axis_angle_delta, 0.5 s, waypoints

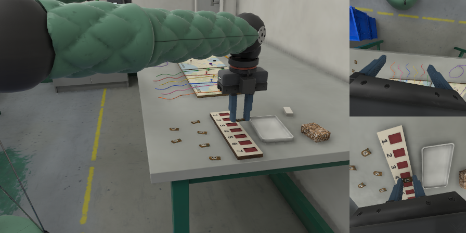R 938 -106 50, 0 0 -100, 99 15 0, 26. L 601 223 203, 0 0 -100, 0 100 0, 110. Camera 775 -805 389, 0 90 -43, 100 -1 -3

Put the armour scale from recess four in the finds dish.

right position: 7.6 0.9 -1.0; rotation: -0.06 -1.00 0.08 0.5; gripper: 2.0
left position: 0.0 0.0 -0.1
